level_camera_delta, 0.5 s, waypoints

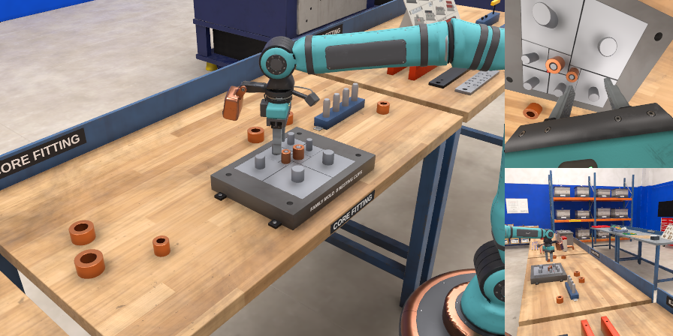R 53 639 1186, 0 100 0, -18 0 -98, 55. Camera 1619, -1 51 86, 100 2 0

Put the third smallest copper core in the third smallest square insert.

R348521344500490500500
